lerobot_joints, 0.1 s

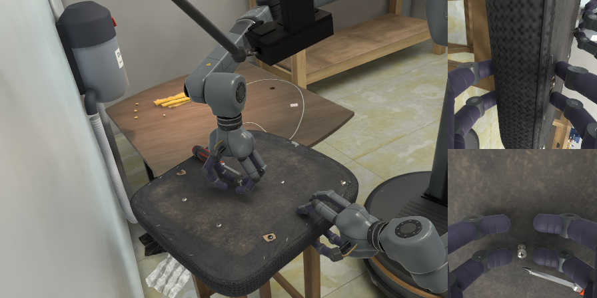R joints 66 52 -75 71 -102 76 -92, 703 -318 213, 10 3 -99, 34 -94 0, 24, tips 22 -22 156, 22 21 156, -22 21 156, -22 -22 156. L joints 38 15 -51 49 -69 66 -100, 648 -111 168, -11 -90 -42, -4 -42 91, 66, tips 22 47 175, 22 -39 176, -22 -38 175, -22 46 176. Torso joints 526. Camera 1243 318 873, -53 -65 -54, -71 69 -14
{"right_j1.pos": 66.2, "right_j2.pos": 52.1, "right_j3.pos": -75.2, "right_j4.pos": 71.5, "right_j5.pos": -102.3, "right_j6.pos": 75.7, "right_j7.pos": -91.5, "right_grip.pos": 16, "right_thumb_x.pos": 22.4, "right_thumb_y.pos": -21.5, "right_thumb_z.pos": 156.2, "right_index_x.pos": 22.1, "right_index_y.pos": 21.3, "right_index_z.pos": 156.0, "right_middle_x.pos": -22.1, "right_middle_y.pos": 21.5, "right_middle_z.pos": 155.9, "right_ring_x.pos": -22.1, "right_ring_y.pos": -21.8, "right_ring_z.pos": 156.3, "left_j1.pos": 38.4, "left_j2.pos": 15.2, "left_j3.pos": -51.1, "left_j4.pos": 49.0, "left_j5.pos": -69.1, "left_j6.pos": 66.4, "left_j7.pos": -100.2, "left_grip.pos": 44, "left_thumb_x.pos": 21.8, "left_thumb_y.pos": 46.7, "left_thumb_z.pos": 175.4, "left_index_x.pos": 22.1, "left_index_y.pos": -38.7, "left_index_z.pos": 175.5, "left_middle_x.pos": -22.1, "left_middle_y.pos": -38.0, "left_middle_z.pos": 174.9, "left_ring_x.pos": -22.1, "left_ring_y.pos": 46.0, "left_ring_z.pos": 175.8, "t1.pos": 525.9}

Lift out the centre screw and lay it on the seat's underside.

{"right_j1.pos": 66.1, "right_j2.pos": 52.1, "right_j3.pos": -75.2, "right_j4.pos": 71.4, "right_j5.pos": -102.3, "right_j6.pos": 75.5, "right_j7.pos": -91.6, "right_grip.pos": 16, "right_thumb_x.pos": 22.4, "right_thumb_y.pos": -21.7, "right_thumb_z.pos": 156.2, "right_index_x.pos": 22.1, "right_index_y.pos": 21.6, "right_index_z.pos": 156.2, "right_middle_x.pos": -22.1, "right_middle_y.pos": 21.2, "right_middle_z.pos": 156.3, "right_ring_x.pos": -22.1, "right_ring_y.pos": -22.1, "right_ring_z.pos": 156.4, "left_j1.pos": 38.6, "left_j2.pos": 15.1, "left_j3.pos": -51.2, "left_j4.pos": 48.9, "left_j5.pos": -69.3, "left_j6.pos": 66.5, "left_j7.pos": -100.4, "left_grip.pos": 34, "left_thumb_x.pos": 21.8, "left_thumb_y.pos": 44.2, "left_thumb_z.pos": 175.3, "left_index_x.pos": 23.6, "left_index_y.pos": -34.8, "left_index_z.pos": 175.3, "left_middle_x.pos": -20.1, "left_middle_y.pos": -32.3, "left_middle_z.pos": 173.8, "left_ring_x.pos": -20.6, "left_ring_y.pos": 37.5, "left_ring_z.pos": 175.9, "t1.pos": 525.9}
